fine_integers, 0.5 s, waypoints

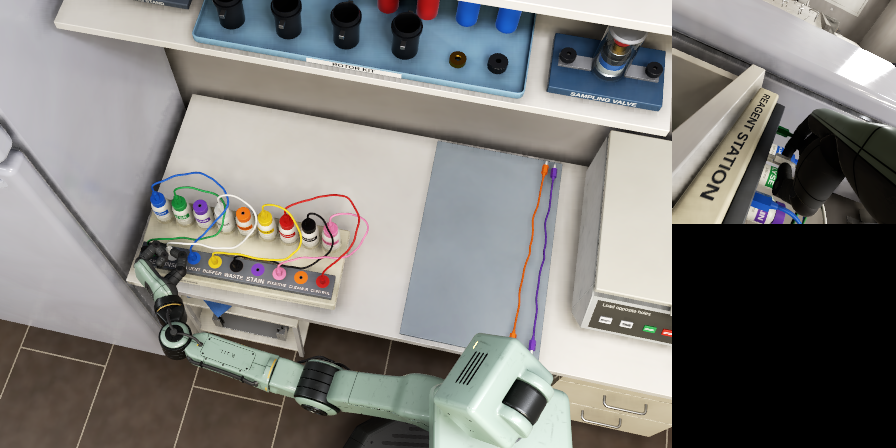R 503 673 841, 94 -26 -23, 29 95 11, 0, tips 22 43 126, 24 68 131, 8 54 76, -13 51 67. Base. Camera -177 210 2530, 41 4 -91, 6 -100 -2
50285,67279,84113,3475,17656,-1093,0,2185,4255,12638,2432,6850,13114,821,5398,7581,-1342,5142,6745,0,0,0

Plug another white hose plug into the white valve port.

50313,67249,84590,3440,17659,-1142,0,2630,6564,11361,3038,4319,11293,822,5373,7607,-1339,5146,6738,-2,-4,-1
